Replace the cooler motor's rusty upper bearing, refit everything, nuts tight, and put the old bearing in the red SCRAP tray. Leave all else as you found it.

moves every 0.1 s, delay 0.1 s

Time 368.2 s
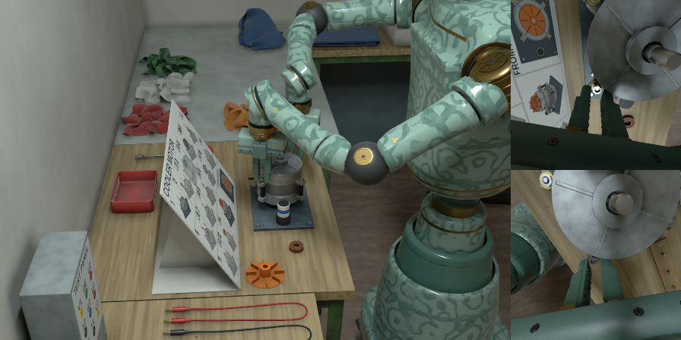C532 R525712600500600500402500520014e538643670 L503712570500600500598500480014e557671524

R501500500501537500500 L499500501500536500500e502504506
R502500499501551500500 L499500502500550500500
R502500498501557500497 L499500502499557500500
R501500498501555500500 L499500502499555501497
R501500499500535500500 L500500502500535500500
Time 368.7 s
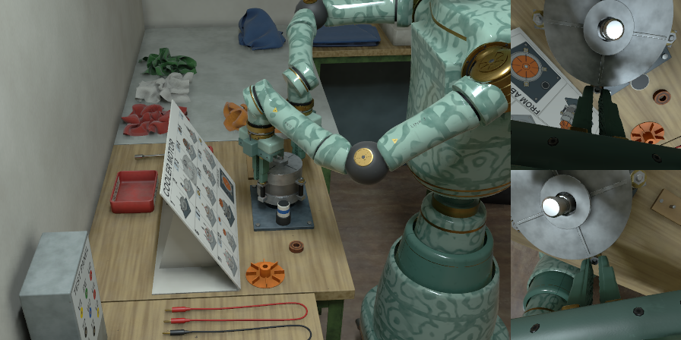C532 R526712599500600500441500581009e537638668 L502712571500600500559500419009e557672526

R500500500500512500500 L501500500500512500500
R500500500 L501500500500502500500
hold
R500500500500499500505 L501500499500499500505
R500500501500492500500 L502500499500492500500
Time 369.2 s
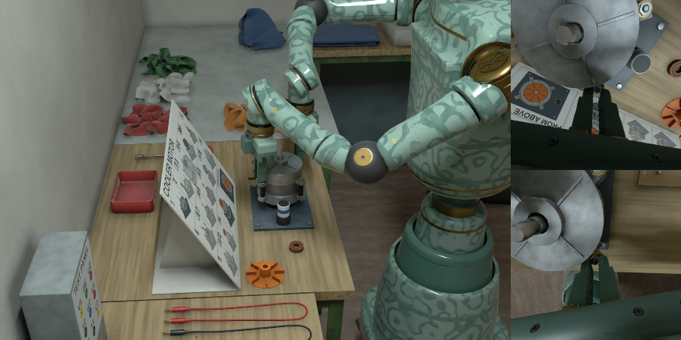C532 R526712599500600500469500595009e537636668 L502712571500600500532500405009e557672527

R500500501500481500500 L502500499500481499500
R499499501500464500500 L502499499500464499500e500500499
R498499502499450501500 L502499498501450500500
R498500502499443501500 L503500498501443500500
R498500502500446501500 L503500498501446499500
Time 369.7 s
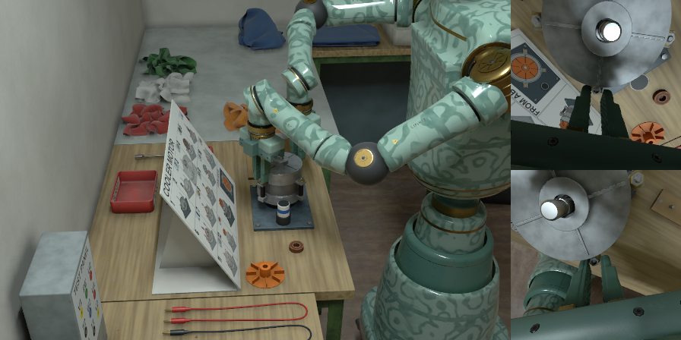C532 R525712599500600500426500567014e537640669 L502712570500600500575500434014e557672525

R499500501500466500500 L502500499500466499500
hold
hold
hold
R501499500500508501493 L500499500500508501493
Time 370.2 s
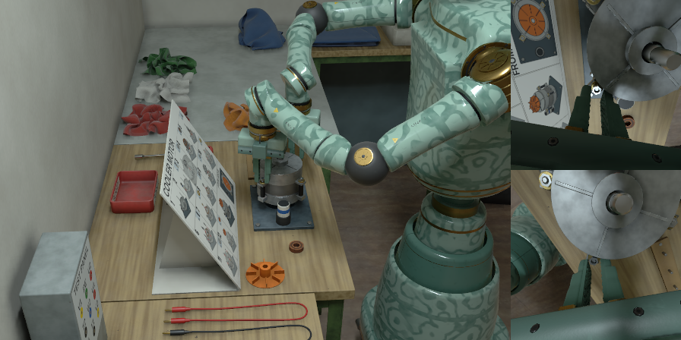C532 R525712600501600500402501521014e538643670 L503713570500600500598500480014e557671524

R501499500500519501500 L500499501500519501500
R501499500500536500500 L499499501500536500500e501504505
R502500499501552500500 L499499502499551500500
R502500498501558500497 L499499502499558500500
R502500498500555500500 L500499503499555500497
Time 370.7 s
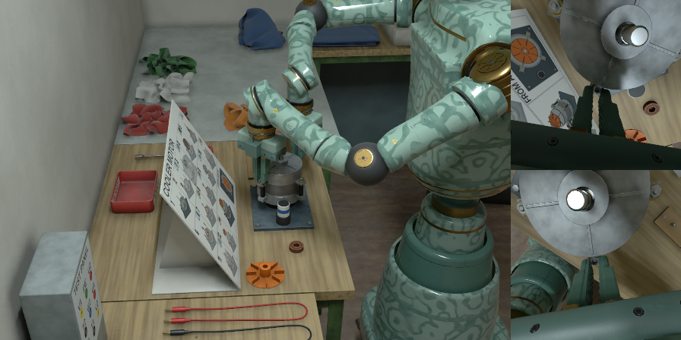C532 R526712599500600500425500567009e537639669 L502712570500600500575500434009e557672526

R501500499500534500500 L500499502500534500500
R500500500500512500500 L501499500500512500500
hold
hold
R500500501500492500505 L502499499500492500505
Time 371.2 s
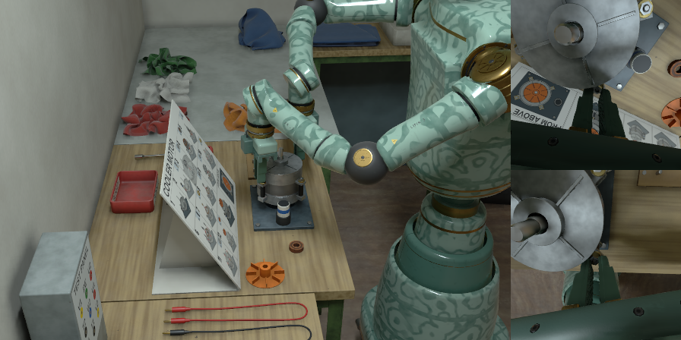C532 R526712599500600500469500595009e537636668 L502713571499600500532500405009e557672527

R500500501500481500500 L502499499500481500500e501501500
R499499501500464500500 L502499498501464499500
R498499502500449501500 L503500498501449499500
R498500502500443501500 L503500498501443499500
R498499502500446500500 L503499498501446500500
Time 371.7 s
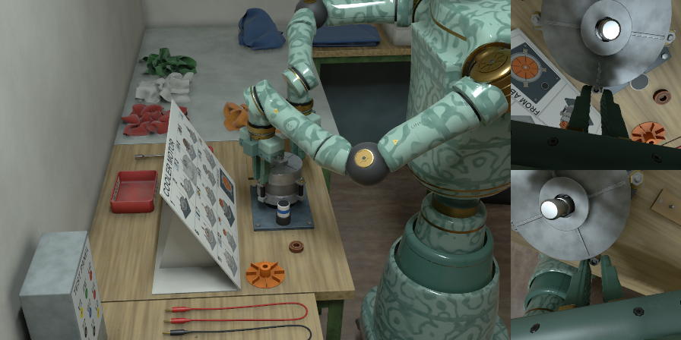C532 R526712599500600500426500567014e537639669 L502713570500600500575500434014e557672525

R499499501500467500500 L502499499500467500500
R500500500500488500500 L501500500500488499500
hold
hold
R501499500500509501493 L500499500500509500493
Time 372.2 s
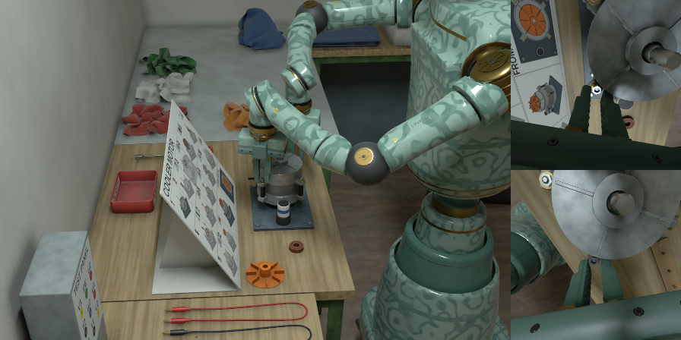C532 R525712600500600500402500520014e538642670 L503713570500600500598500481014e557671524

R501499500500520501500 L500499500500520501500e501504504
R502499499500536500500 L499499501499536501500
R502499499500551500500 L499499502499551500500
R502499498500558500500 L499499502499558500497
R502500498500555500497 L500499503499555501500e501505507
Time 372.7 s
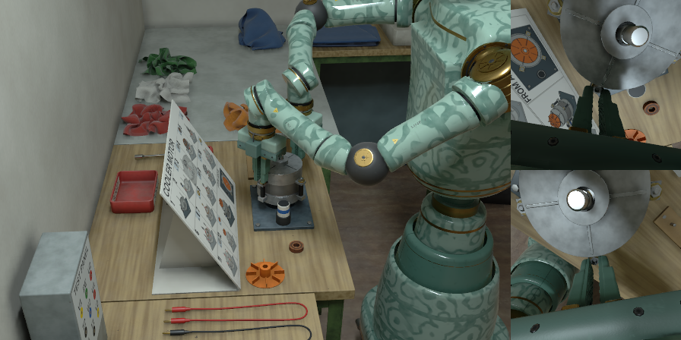C532 R526712599500600500425500566009e537639669 L502712570500600500575500434009e557672526

R501500499500535500500 L501499502499535500500
L501499500500513500500
hold
hold
R500499501500492500505 L502500499500491499505
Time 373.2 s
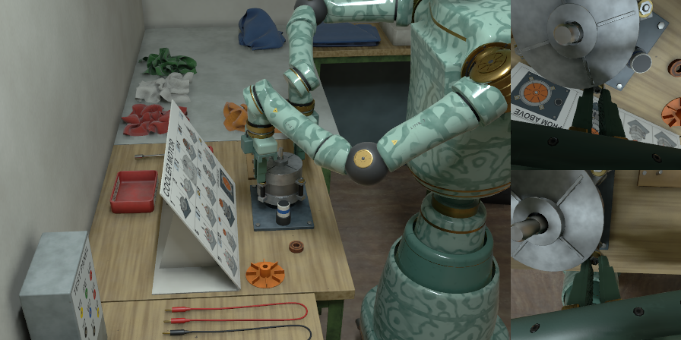C532 R526712599500600500469500595009e537636668 L502712571499600500531500405009e557673527

R499499501500481500500 L502500498500480499500
R499500501500464500500 L503499498501464499500
R499500502500450501500 L503499498501450500500
R498499502499443501500 L503500498500443500500
R498499502500446500500 L503500499501446499500e500498496
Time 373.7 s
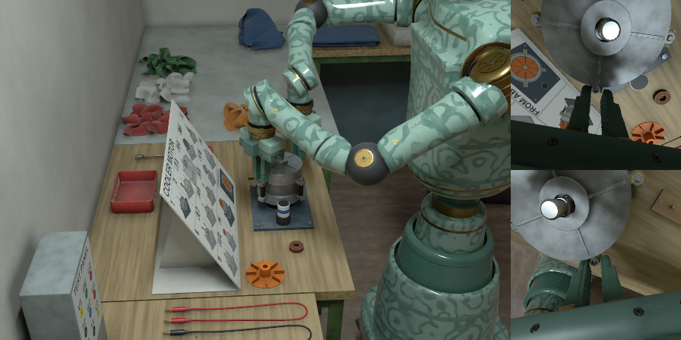C532 R526712599500600500426500567014e537639669 L502712570500600500575501434014e557672525

R498500501500466500500 L502499499501466499500
hold
hold
hold
R502499500500508501493 L500500501499509500493
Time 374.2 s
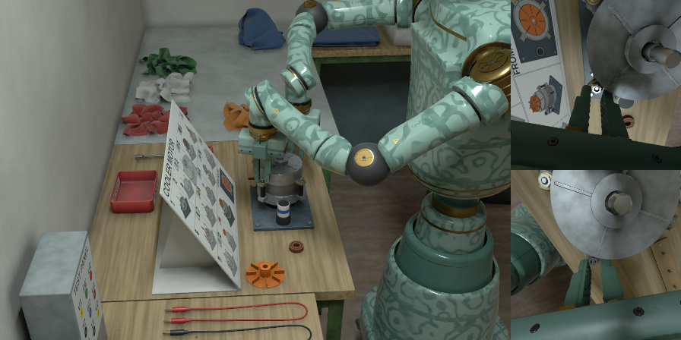C532 R525712600500600500402500521014e538642670 L503712570500600500598500480014e557671524

R502499500500519500500 L499500501499519501500
R501499500500536500500 L499500501500536501500
R502499499501552500500e499492497 L499500502499551500500
R502499498501558500497 L499500502499557500497
R502499498501555500500 L499500503499555500500e501505507
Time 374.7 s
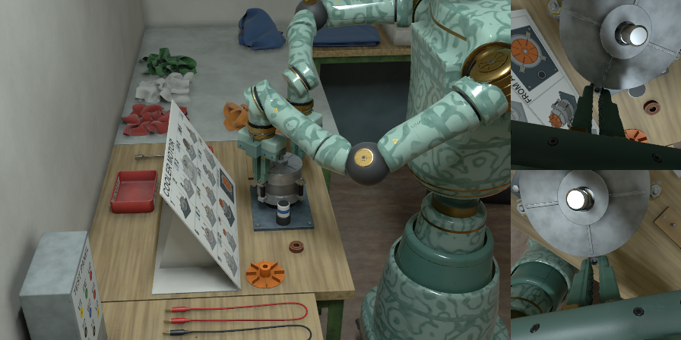C532 R526712599500600500425500567009e538640669 L502712570500600500575500434009e557672526

R501499499500533500500 L500500502499534500500
R501499500500511500500 L501500500500512500500
R500499500500502500500
hold
R500499500500498500505 L501500500500498500505
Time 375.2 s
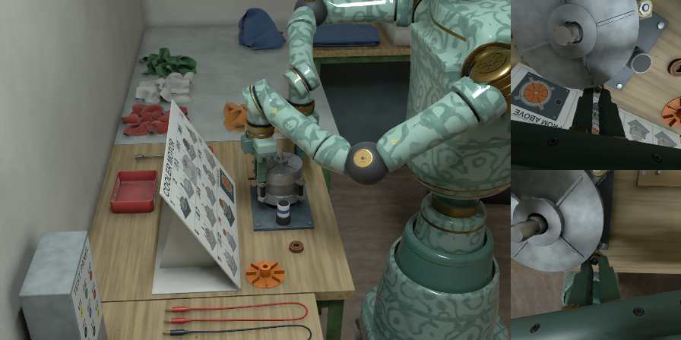C532 R526712599500600500469500595009e537636668 L501713571499600500531500405009e557673527

R500499501500491500500 L502500499500491500500
R500500501500481500500 L502500499500481499500
R500500502499465500500 L502499499501464499500
R499500502499450501500 L502499498501450500500
R498500502500443501500 L502499498501443500500e500498495
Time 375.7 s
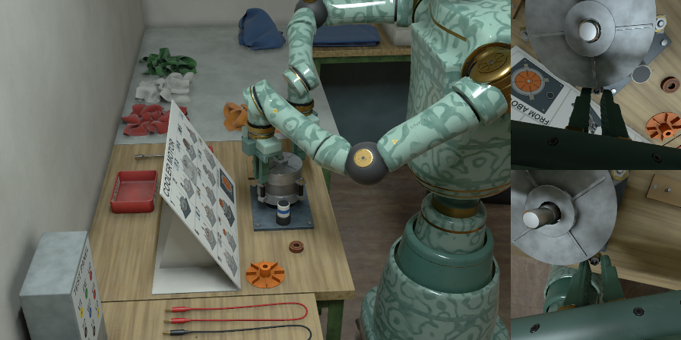C532 R526712599500600500442500581014e537639669 L502713571500600500559500419014e557672526

R497499502500446501500 L503500498501446500500
R499499501500466500500 L503500499500467500500
R500500500500489500500 L501499500500489499500
hold
L500500500500500500500
